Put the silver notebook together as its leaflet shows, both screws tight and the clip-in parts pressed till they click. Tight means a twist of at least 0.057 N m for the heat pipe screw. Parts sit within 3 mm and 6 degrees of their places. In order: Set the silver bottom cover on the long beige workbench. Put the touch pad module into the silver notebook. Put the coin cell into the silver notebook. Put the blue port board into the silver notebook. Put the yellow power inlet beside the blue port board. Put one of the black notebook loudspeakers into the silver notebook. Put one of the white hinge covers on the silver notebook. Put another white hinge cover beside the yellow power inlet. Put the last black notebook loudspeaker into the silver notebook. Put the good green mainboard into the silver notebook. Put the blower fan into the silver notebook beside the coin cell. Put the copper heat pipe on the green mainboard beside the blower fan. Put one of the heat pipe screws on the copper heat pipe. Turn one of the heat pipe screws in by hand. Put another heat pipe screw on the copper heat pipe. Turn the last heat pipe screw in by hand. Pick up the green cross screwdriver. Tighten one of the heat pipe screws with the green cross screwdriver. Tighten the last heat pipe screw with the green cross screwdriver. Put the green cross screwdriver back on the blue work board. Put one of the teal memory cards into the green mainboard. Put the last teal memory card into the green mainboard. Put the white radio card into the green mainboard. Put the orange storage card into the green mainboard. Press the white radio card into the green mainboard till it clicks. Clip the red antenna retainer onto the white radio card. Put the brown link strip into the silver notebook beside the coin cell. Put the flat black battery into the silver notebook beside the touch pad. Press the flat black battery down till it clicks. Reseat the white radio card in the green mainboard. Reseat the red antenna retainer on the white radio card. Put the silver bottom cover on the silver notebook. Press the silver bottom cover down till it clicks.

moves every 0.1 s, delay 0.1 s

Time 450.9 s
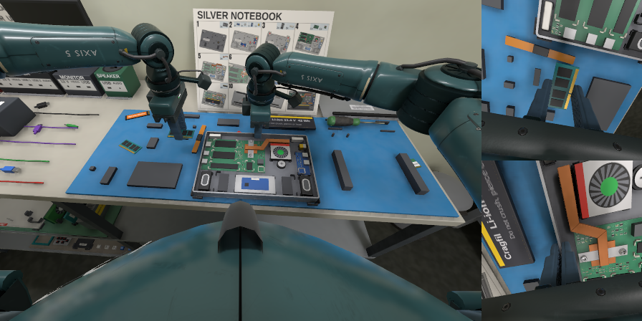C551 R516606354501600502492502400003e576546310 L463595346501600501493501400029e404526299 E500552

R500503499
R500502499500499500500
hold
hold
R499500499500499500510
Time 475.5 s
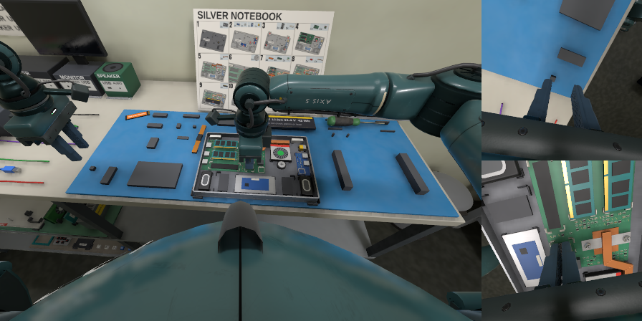C551 R509604326501600499506501600003e582544308 L408589326501600501521501402029e372531260 E500552

R532477498 L494496515500465500500
R548487498 L494497515500466500500
R557493498 L495496515500466500500
R560495498 L494496515500465500500
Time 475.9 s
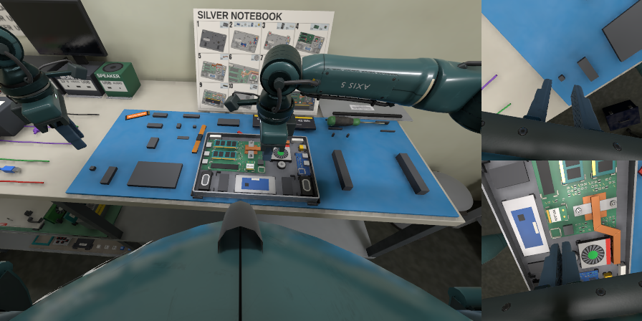C551 R525595325500600500506500600003e600541300 L405587333501600501567500426029e374530264 E500552

R561496498 L494496516500465500500
R560496497 L494496516500465500500e506493511
R560496497 L495496516500465500500
R560495498 L494496516500466501500
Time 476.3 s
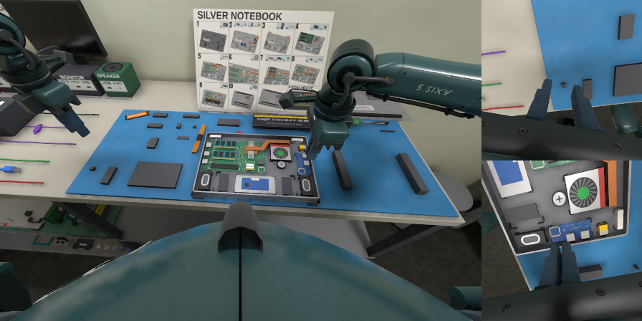C551 R549594324500600500506500600003e615541288 L403586339501600501594499465029e376529268 E500552

R561496498 L494497515500465501500
R559496498499501500500 L495496515500465500500
R554496498 L494496516500466500500
R548497498 L494496516500466500500
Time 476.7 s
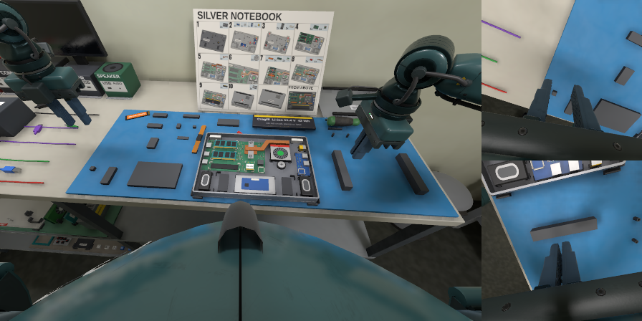C551 R575592323499600500506500600003e628540270 L401584346501600501598499517029e379527273 E500552

R540498499 L494497516500465500500e509493511
R530498499 L494496515500465501500
R516498500 L494495516500465501500
L495496515500465500500
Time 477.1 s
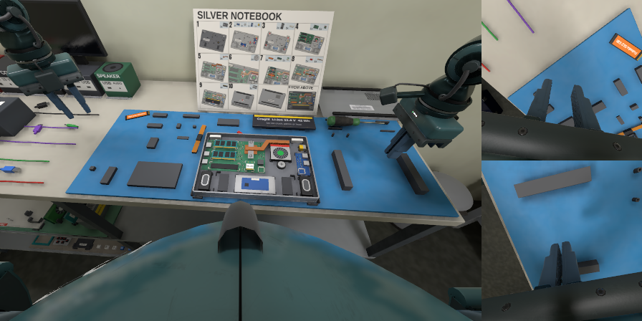C551 R594590322499600499506501600003e633540258 L398582354500600501572499570029e384525280 E500552

R500500500 L494497515500466500500
L494497516500466500500
L495496516500465500500
L495496515500465500500
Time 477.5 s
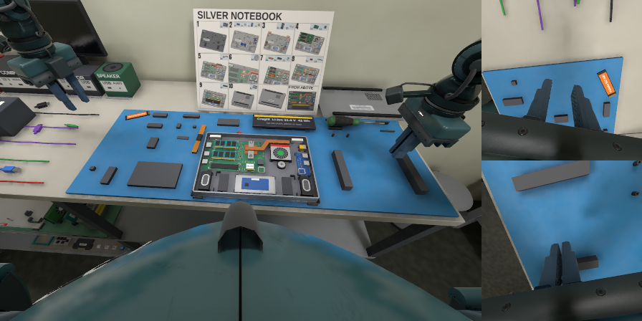C551 R594590322499600499506501600003e633540258 L396580361501600501527499596029e389524286 E500552

L494496515500466501500
L494496516500466501500
L495496516500465500500
L495496515500468500500
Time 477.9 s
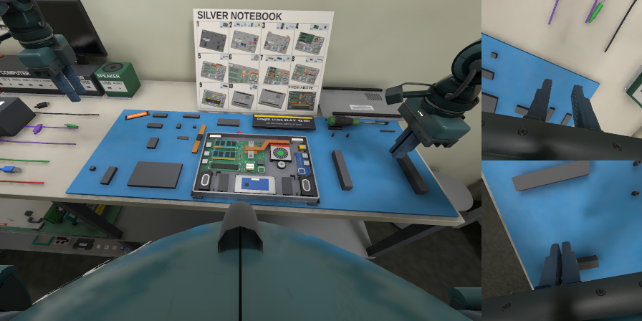C551 R594590322499600499506501600003e633540258 L393578367501600500474500597029e396525293 E500552

L497498509500480500500
hold
hold
B500500498
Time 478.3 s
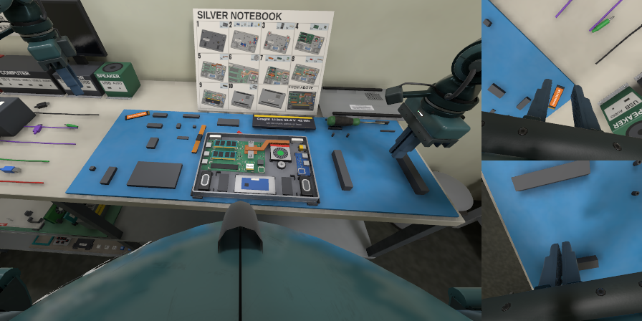C551 R594590322499600499506501600003e633540258 L392578371501600500451500587029e399525295 E500552

B500500488
B500500472
B500500458
B500500455
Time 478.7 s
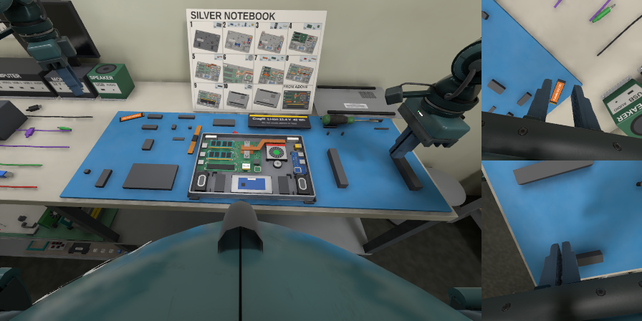C551 R594590322499600499506501600003e634540256 L392578371501600501451500587029e400525297 E500552

B500500463
B500500481
hold
hold
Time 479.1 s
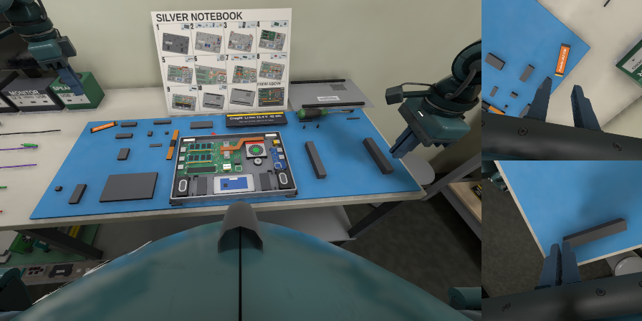C551 R594590322499600500506500600003e633540258 L392578371501600500452500587029e399525295 E500552

hold
hold
L500510500
L500521500
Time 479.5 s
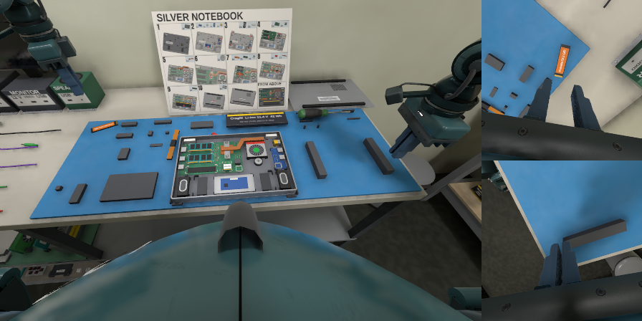C551 R594590322499600499506501600003e633540258 L392578371501600500452500587029e399525295 E500552

L499530499
L499534499
L500535500
L500532500
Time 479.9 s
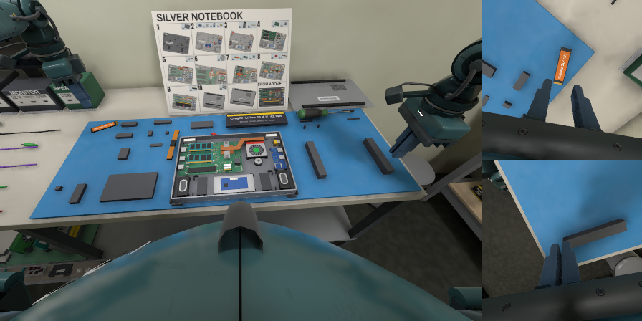C551 R594590322499600499506501600003e633540258 L392590370501600500451500587029e397530295 E500552

L500526500
L500520500
L500511500
hold
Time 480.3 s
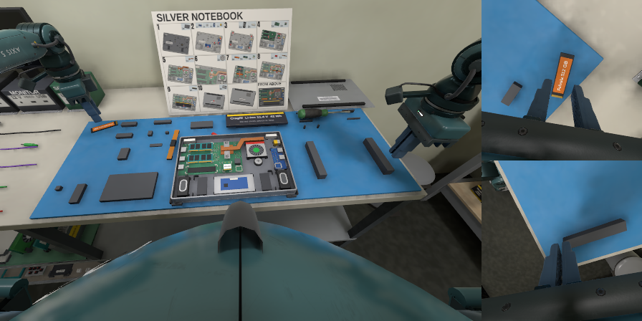C551 R594590322499600499506501600003e633540258 L392602370501600500451500587029e398536296 E500552

hold
hold
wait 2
L499500499
hold
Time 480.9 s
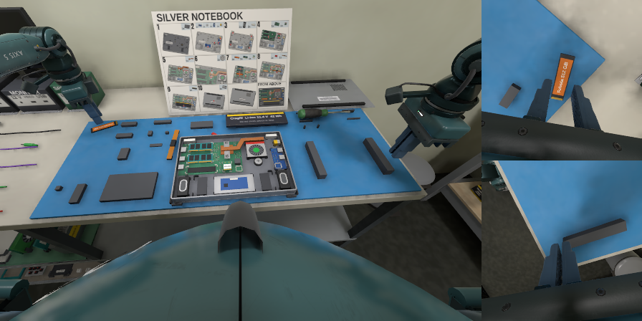C551 R594590322499600499506501600003e633540258 L392602370501600501451500587029e397536296 E500552

hold
hold
L500508500
L500515500501500501500
L500516500
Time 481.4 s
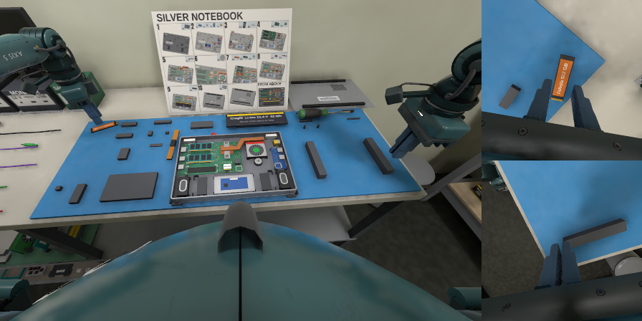C551 R594590322499600499506501600003e633540258 L392605370501600501451500587029e397537296 E500551

L500513499
L500508500
L500504500
L500502500
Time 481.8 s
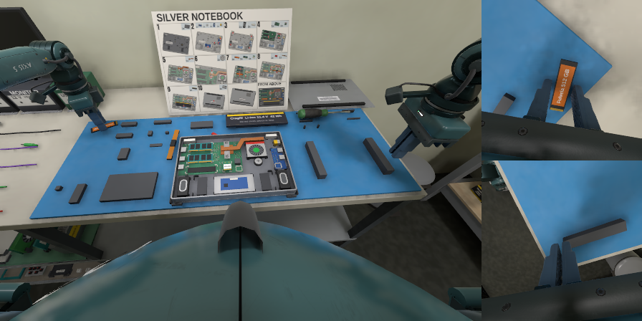C551 R594590322499600499506501600003e633540258 L392609370500600501451499587029e397539296 E500552

L500501500500500500481
hold
hold
hold
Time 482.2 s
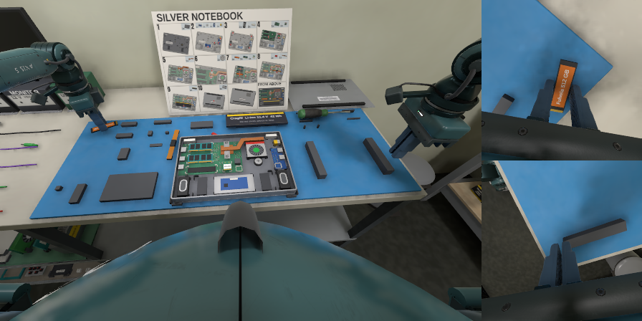C551 R594590322499600499506501600003e633540258 L392610370500600501451499587022e397539296 E500552

L500499500
L500492500
L500484500
L504475498
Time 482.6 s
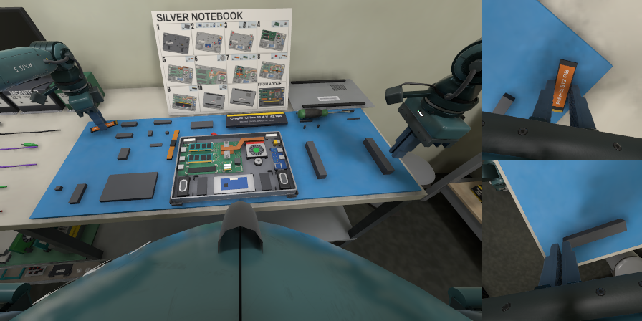C551 R594590322499600499506501600003e633540258 L392608370500600501451499587021e397538295 E500552

L509470495500502500500
L513477493500513500500
L518488491499525500500
L522496488499532500500
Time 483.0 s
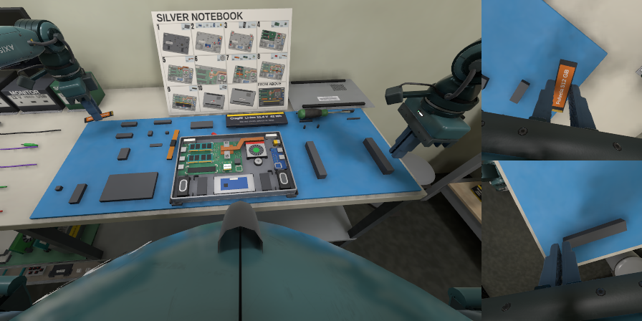C551 R594590322499600499506501600003e633540258 L396597368500600502464498593021e393532292 E500551

L526499486500535499500
L528499485500536499500e492494491
L530499485500536500500e495493494
L530501484500535500500
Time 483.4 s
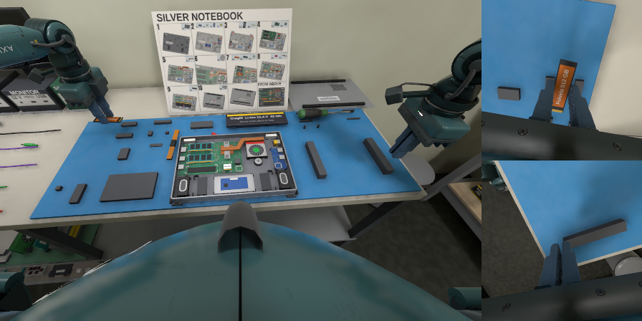C551 R594590322499600499506501600003e633540258 L408596362500600502517498599021e390530288 E500552

L530501484499535500500
L530500485499535500500
L530500485500536499500
L530500484500536499500
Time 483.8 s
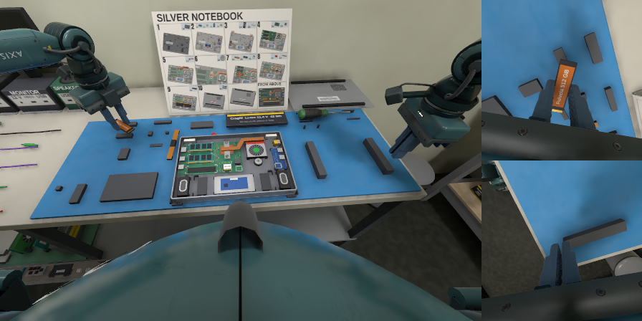C551 R594590322499600499506501600003e633540258 L421597355500600501565499576021e388529287 E500552

L529500484500535500500
L530500484499535500500
L530500484499536500500e505495504
L530500484500536500500
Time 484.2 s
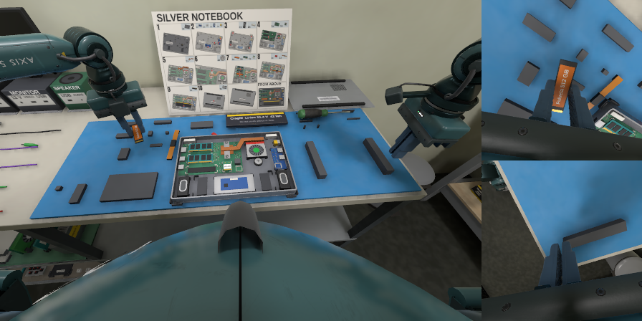C551 R594590322499600499506501600003e633540258 L432597348501600501593499537021e389529287 E500552

L530499484500535500500
L530500484500535499500
L529500485500535499500
L530500485500536500500
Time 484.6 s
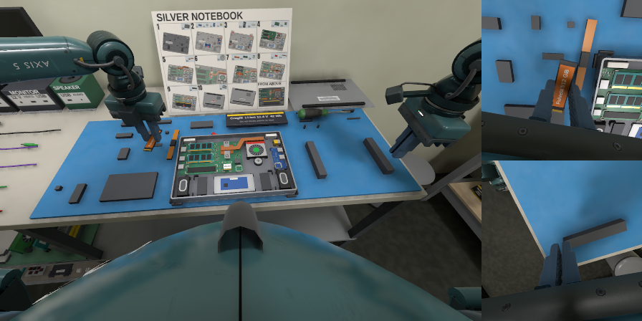C551 R594590322499600499506501600003e633540258 L446596341500600501599500484021e391528290 E500552

L530500484500536500500
L530500484500536500500e512498510
L530500484500535500500e514496511
L530500484500535500500e515497511
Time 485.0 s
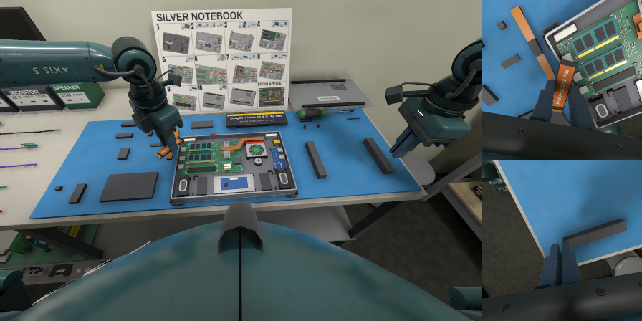C551 R594590322499600499506501600003e633540258 L461597333500600501571501429021e398527295 E500552

L528500485499535500500
L524500487499535500500
L521501489500533499500
L518504491500523499500
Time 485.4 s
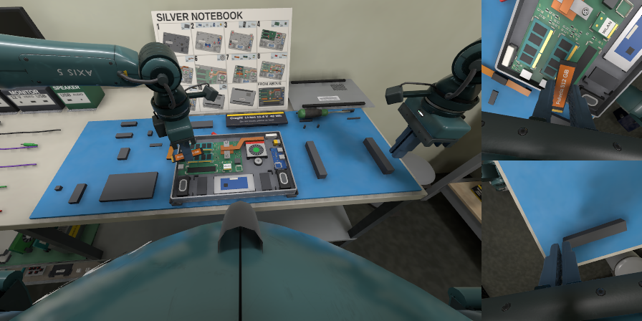C551 R594590322499600499506501600003e633540258 L471596327500600500531500405021e403527299 E500552

L516506492500511500500
L510504495500504500500
hold
hold
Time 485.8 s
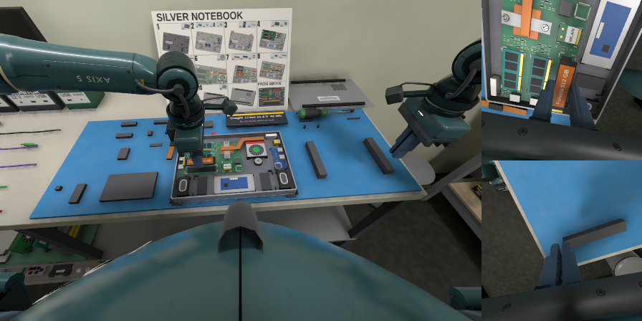C551 R594590322499600499506501600003e633540258 L478598324500600501508501400021e407528301 E500552

hold
L500508500500500500500
L500515500501501500500
L500516500
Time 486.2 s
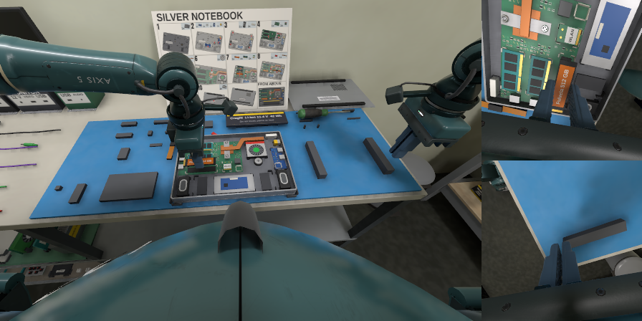C551 R594590322499600499506501600003e633540258 L478599324501600501508500400021e407529301 E500552

L500512500
L500507500
L500504500
L500503500
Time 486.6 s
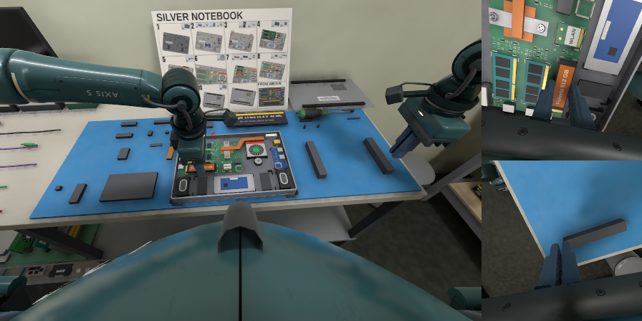C551 R594590322499600499506501600003e633540258 L478605324501600501507501400021e407532302 E500552

L500502500500500500510
L500501500500500500503
L500500500
L500497500
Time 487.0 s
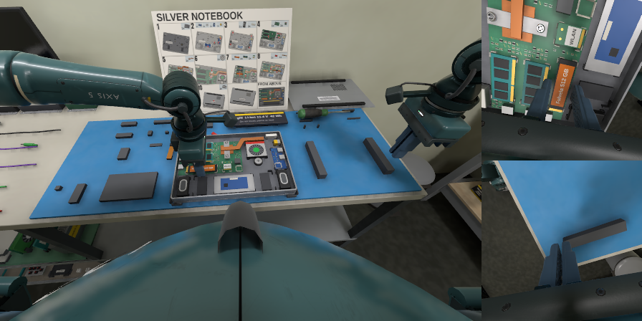C551 R594590322499600499506501600003e633540258 L478606324501600502508502400024e407532302 E500552

L500494500
L499495500
L499498500
hold
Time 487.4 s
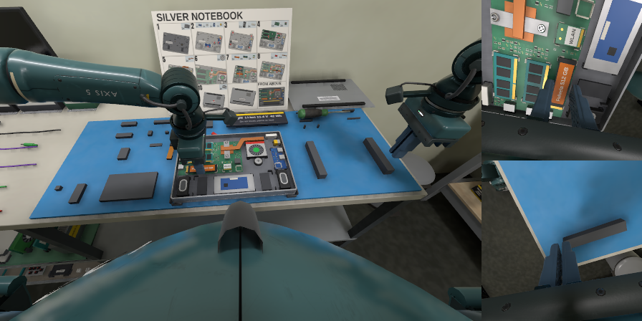C551 R594590322499600499506501600003e633540258 L477604324501600502507502400024e407531302 E500552

L500499500500500501483
hold
hold
hold
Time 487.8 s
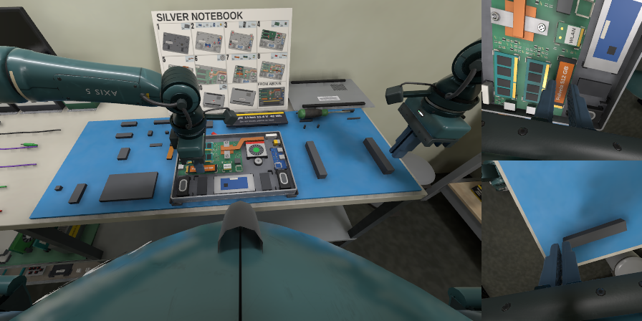C551 R594590322499600499506501600003e633540258 L477604324500600502507502400009e407531302 E500552

hold
hold
L500501500
L500503500e500497500
L500506500
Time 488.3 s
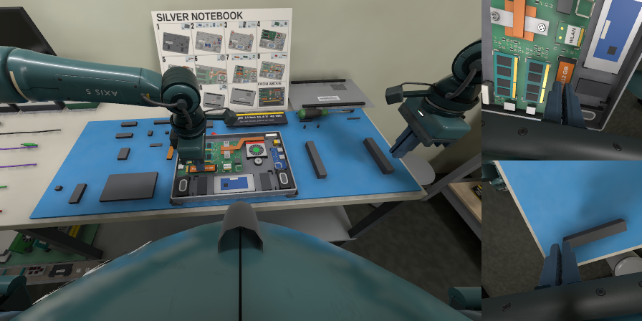C551 R594590322499600499506501600003e633540258 L477605324500600502507502400004e408531302 E500552

L500506500
L500505500
L500506500
L500507500
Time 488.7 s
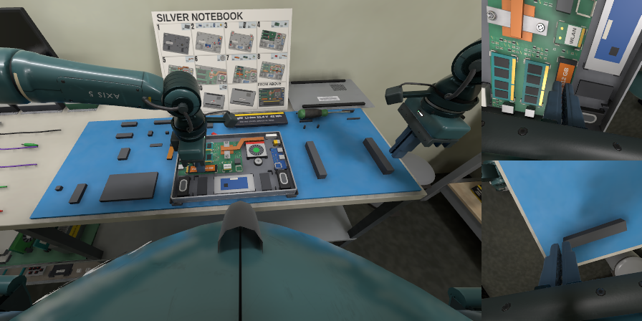C551 R594590322499600500506501600003e633540258 L477606324500600502507502400004e408531302 E500552

L500507499
hold
L500507499499500500500
hold
L500506499
L500501499
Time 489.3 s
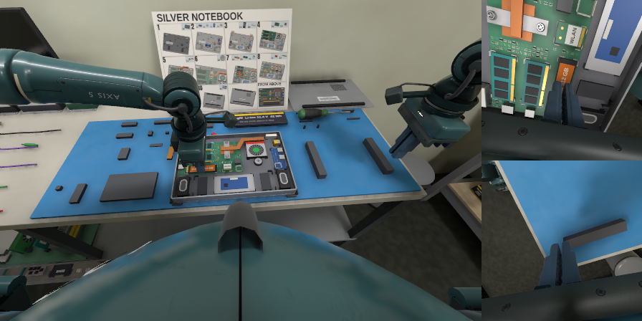C551 R594590322499600500506501600003e633540258 L477606324500600502507502400004e408531302 E500552

L501494500
L508488501
L517485503
L526490504
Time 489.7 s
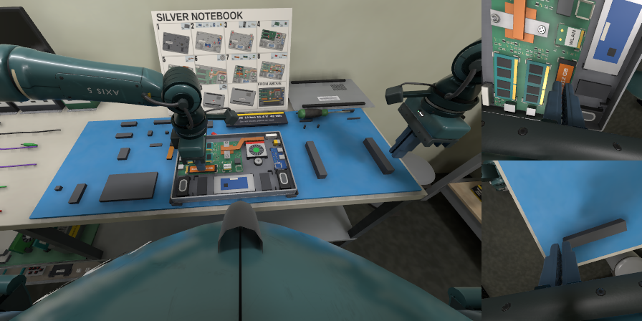C551 R594590322499600499506501600003e633540258 L480602324500600501507501400004e411530303 E500552

L531495505
L529499505
L523500504
L512500502
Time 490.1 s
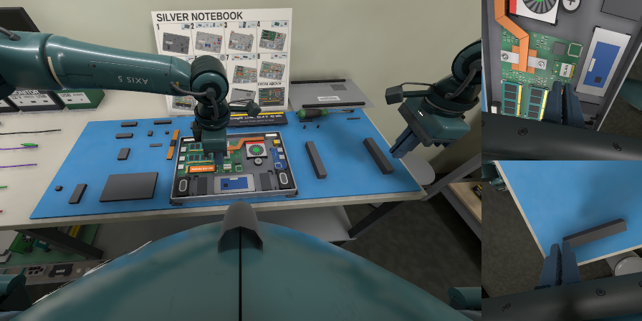C551 R594590322499600499506501600003e633540258 L491600326500600501507501400004e419530307 E500552

hold
hold
hold
L500500500
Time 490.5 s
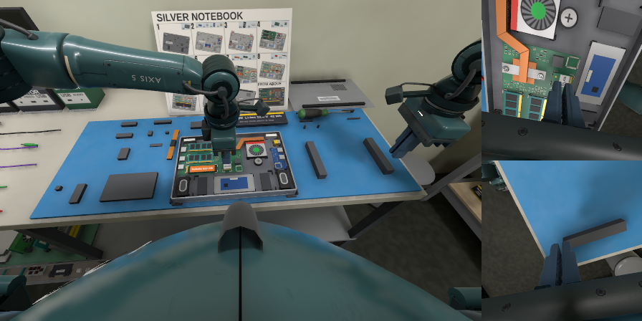C551 R594590322499600499506501600003e633540258 L494600327500600501507501400004e422530308 E500552

L500503500500499500500
L500508500500498499500
L500511500
L500510500500499500500
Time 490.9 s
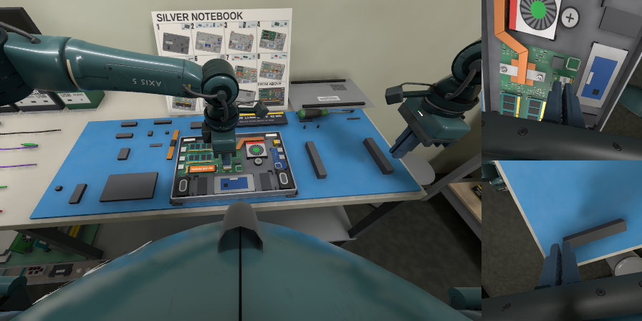C551 R594590322499600499506501600003e633540258 L494603327501600501509501400004e422531308 E500552

L501507500
L501505500
L500503500500501500500
L499502500500502500500
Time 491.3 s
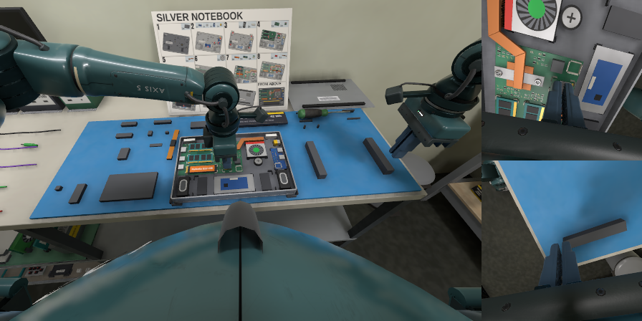C551 R594590322499600499506501600003e633540258 L494606327501600501510501400004e423533309 E500552

L499502500500502500500
L499504499
L499505499
L499506499
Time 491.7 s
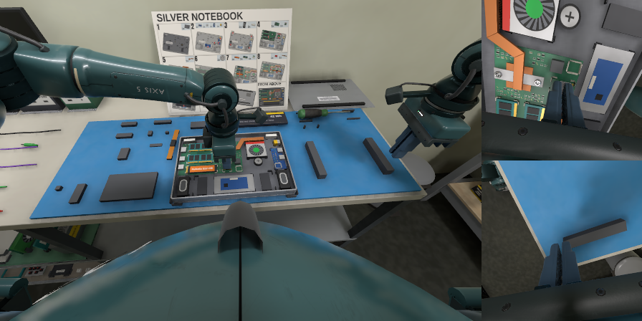C551 R594590322499600500506501600003e633540258 L494606327501600501507501400004e422533309 E500552

L499507499
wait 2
L499499499
L499491500
L498480506500501500500
